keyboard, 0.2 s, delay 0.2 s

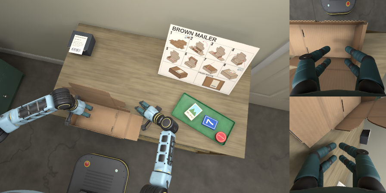R -26 984 222, -63 57 52, -44 -82 37, 5, tips 19 -10 131, 19 10 131, -19 11 131, -19 -10 131. L -308 924 186, 7 100 -2, -97 7 25, 35, tips 19 25 131, 19 -26 131, -19 -26 131, -19 26 131. Base. Camera 1840, 0 96 27, 100 0 0

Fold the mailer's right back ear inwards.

L> f21 x1
